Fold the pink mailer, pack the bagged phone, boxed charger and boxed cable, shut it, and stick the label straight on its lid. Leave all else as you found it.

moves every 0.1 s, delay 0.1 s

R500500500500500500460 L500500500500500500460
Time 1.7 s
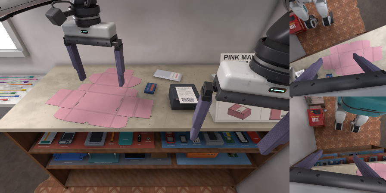C540 R546566287499600500403499525128e613509254 L468563343500600500403500524128e408513301

R498505506500509500460 L503506504500499500460
R495514515500523500460 L509516510500496500460
R492522523500532500460 L514526516500495500460
R490528529500534500460 L518531520500495500460
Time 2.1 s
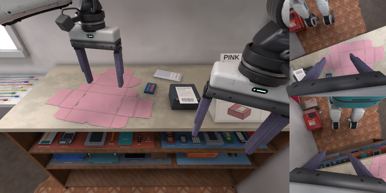C540 R544572293499600500415500552088e610510257 L471570347500600500402500520088e411515303

R489530532501534500460e482505518 L519534521500495500460
R488530533501534500460e481505518 L520535522500495500460
R490525527501533500460 L516529519501495500460
R494518519501531500460 L511520513501495500460
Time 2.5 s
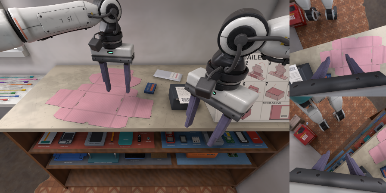C540 R540584306500600499452501588048e602513265 L479584355499600499401500512048e422521308

R496510511501523500460 L507510507501496499460
R498504505501512500460 L504505503501498499460
R499502502501505500469 L501502502501499500460
L500500501500500500471
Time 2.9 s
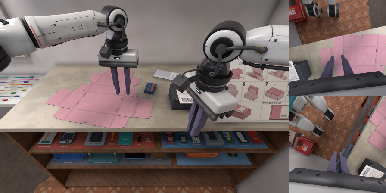C540 R539587310500600500474500596005e600514267 L481588358500600500400500508008e424523309

R500500500
hold
hold
hold
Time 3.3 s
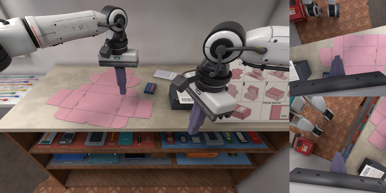C540 R539587310500600500474500596000e600514267 L481587358500600500400500508000e424523309

hold
B501500501
B506500509
B515500522
B525501537
R499501502 L499502501 B534502549
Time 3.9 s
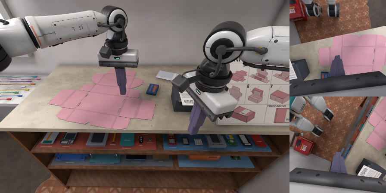C540 R539587310500600501474499596000e600514271 L481587358500600500400500508000e422523310

B541502559
L499501500 B546502566
B548503570
R499500500 L499500500 B549503571
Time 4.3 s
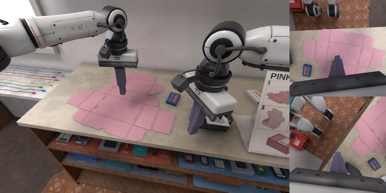C540 R539587310500600500474500596000e599514273 L481587357500600500400500508000e421523310

B547503568
B542503562
B536503554
B529501543
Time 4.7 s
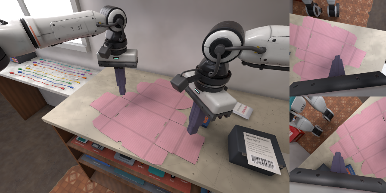C540 R538587310500600500474500596000e599514271 L481588357500600500400500508000e422523309

L501500500 B520500530
B510500515
R502499499 L502499499
R501499499
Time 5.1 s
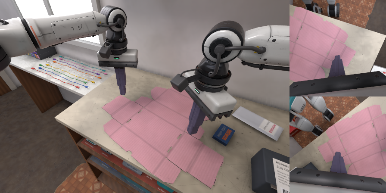C540 R539587310500600500474500596000e600514267 L481588357500600499400500508000e424523309

hold
hold
hold
hold
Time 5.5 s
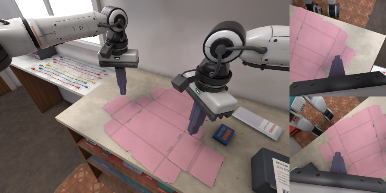C540 R539587310500600500474500596000e600514267 L481588358500600500400500508000e424523309

R500503500 L500502500
R501516500 L501516500
R501531499 L502532501
R501545499500501500500 L502545502500501500500
R501551499 L502550501
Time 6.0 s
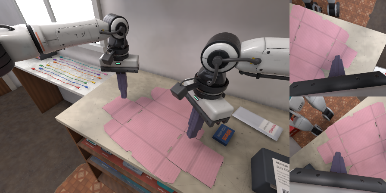C540 R539597310500600500474500597000e601520269 L482597358500600500400500508000e424528310

R501543499 L502543500
R500530500 L501530500
R500519500 L500519500
R500512500 L500512500
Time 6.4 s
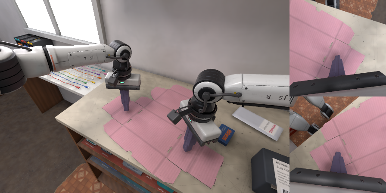C540 R539614309500600500475500597000e600528271 L482614358500600500400500509000e425535311

R500507500500500501500 L500506500
L499506499
R500507501499497500500 L494506493500497500500
R501507503499492500500 L488506486500492500500
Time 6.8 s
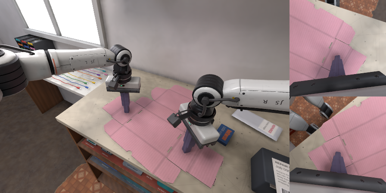C540 R539615310500600500474500597000e600528271 L482615358501600501400500509000e424536311

R501507505500487500500 L480507475499487501500
R501507507500484500500e497502502 L476507468498484501500
R501507507500486499500e495500503 L478507471498486500500
R500507506500490499500 L483507478498490501500
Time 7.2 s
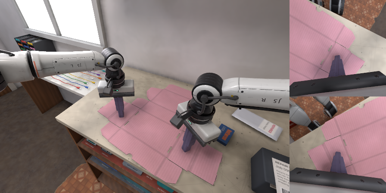C540 R539614312500600500456500590000e599528272 L475614349501600502401501489000e411534307

R501507504500494500500 L490507486497494501500
hold
L497507496498500501500
hold
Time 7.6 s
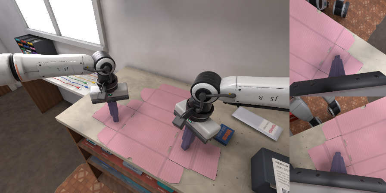C540 R539615312499600500450500586000e599528272 L472615345501600502402502482000e408534305

R503505503500499499500 L498505499
R511497509500495499500 L500497512499504501500e509494504
R521489516500490499500 L503488529502509501500
R527488521500482500500 L507488544505516500500
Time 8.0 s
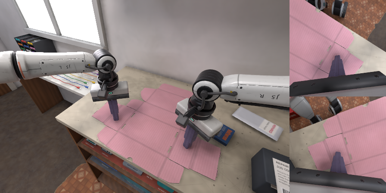C540 R544612315500600500443501582000e600527270 L473612351501600502401501488000e412532306

R532494524500475500500 L509493550507522499500
R535499526499473499500 L510499554508524499500
R532501525499474499500 L510501551508523499500
R519507515500484499500 L506506531505514499500
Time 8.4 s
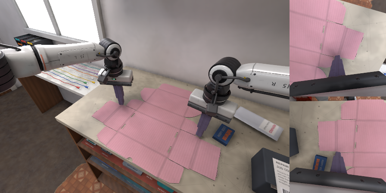C540 R558611326501600499416501555000e603529269 L477611373505599511403502523000e423535310

R506512505500494499500 L501512511
R500511500 L500512502502501500500
R500509500 L500508501
L500504500
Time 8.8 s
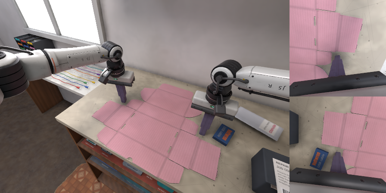C540 R560615327501600499414502550000e602532270 L478615376505599513404502527000e425537311

R500504500
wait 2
R499502500 L502502500
R498501501500501500500 L504501499
R494500503 L507501497
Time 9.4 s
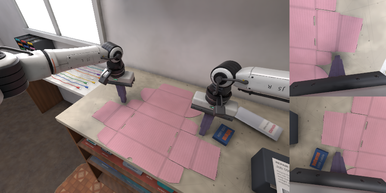C540 R560615327502600499414502550000e602532270 L478615376505599513404501527000e425537311

R491500505 L509501495
R492500504 L508501495
R494500503 L507500496
R496498503 L505498498
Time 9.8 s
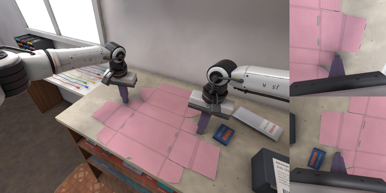C540 R557615329502600499414502551000e600532271 L480615374505599514404501527000e426537311

R496495503 L505495498
R495489502 L505490497
R493485503 L507486496
R491482504 L509482495
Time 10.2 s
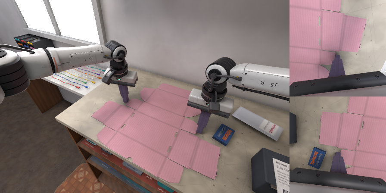C540 R557612329503600498414503551000e599530271 L481612374504599514404500527000e426535311

R488480506 L512481494
R484480508 L516481492
R481482510 L519482490
R478487511501500502500 L522487488498501498500
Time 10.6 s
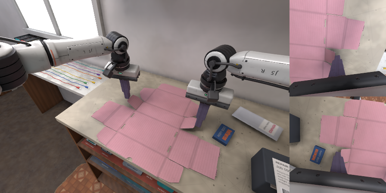C540 R553603332502600498414503551000e595527274 L485603372504599514404501527000e428531311

R477492513502500503500 L524491487498501497500
R476498513503499505500 L524498487497500495500
R475504513504499507500 L524503487496500492500
R477511513505500509500 L523510488495500490500
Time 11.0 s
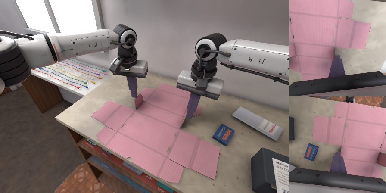C540 R543599337497600502414496551000e590527276 L495599366510599510404507527000e430531312

R479515512505500510500 L521516489494499490500
R483517510505500510500e506510498 L516521492494499491500
R487520508505500509500e508511497 L511523494495500492500e498512501
R491520505504500506500e506514500 L508520495497500495500e498508501
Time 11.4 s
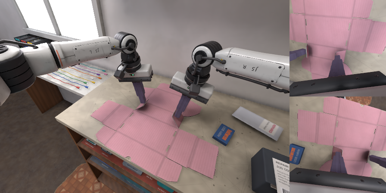C540 R535606342483598509416481550000e591532276 L503606361524597502406523525000e429536312

R493517504 L506516497499500497500e500509500
R496512502501500501500 L504512498
R498507501 L501507500
R500503500 L500503500
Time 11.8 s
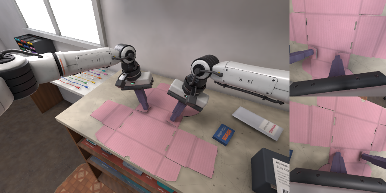C540 R533612343479597512417476550000e591536276 L505612360528596500407527525000e429539312

R500500500 L499500500
R500487499 L499488500
R500472500 L500473500
R500462500 L501461500
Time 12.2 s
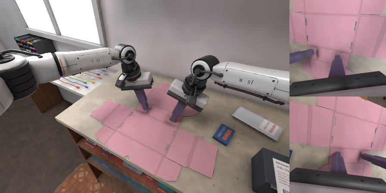C540 R532609343479597512417476550000e592533276 L505608360528596500407527525000e429537311

R501461498 L498461499
R500475487499500499500 L489476493500502502500
R500492474498500497500 L478492486500503504500
R501500463497500496500 L468501481500505505500
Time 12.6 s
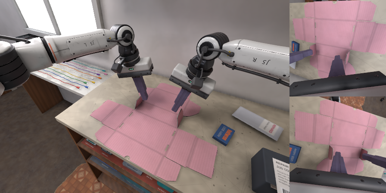C540 R532596337481598511416478550000e595527274 L500596357525597500407524527000e424531310

R502502455497500496500 L461503478501506506500
R503506452497500495500e516490489 L458506478501506507500
R504510453497500495500e513491490 L458510479500506506500
R505512454496500495500 L458512481500506506500
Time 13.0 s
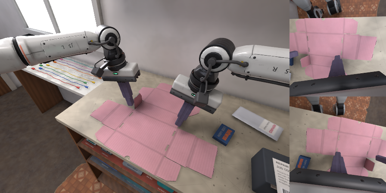C540 R533598320487599509415485550000e602523269 L484598349517598500408516535000e409531305

R505513454496500495500 L458513481500506507500
R505512454496500495500 L459512481500506507500
R505513454496499495500 L459512480500506507500
R505517456496500495500 L460516481501506507500e477501483
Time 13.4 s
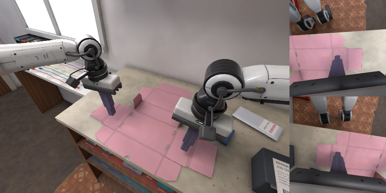C540 R535603300495600504414493551000e606522266 L466603340508600500410507544000e396532298

R504520461497500496500 L465521484501505506500e480502484
R503521476497500497500 L479522491500504505500
R502520492498500497500 L492519497500503504500
R501513499 L499512500
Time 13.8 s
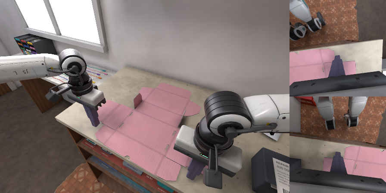C540 R537611286501600500414500551000e605525267 L454611335500600501413499550000e392533294

hold
hold
hold
R493503505 L499503501
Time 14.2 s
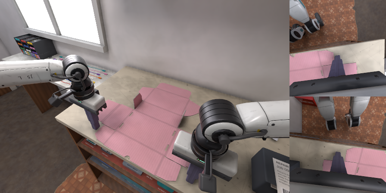C540 R537613286502600500414502551000e605525267 L454613335499600501414498551000e392534294

R487505508e486501510 L498505501
R487504508499499500500e487499509 L501504499
R490502506 L506502496
R493500504 L507500496
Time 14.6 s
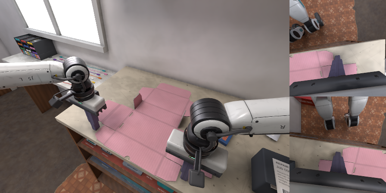C540 R532615289502600498414503550000e600526271 L454615335498600501414498551000e392534295

R494500503 L506500497
R495498502 L504498498
R496495502 L505495497499500499500
R495490503 L506490497
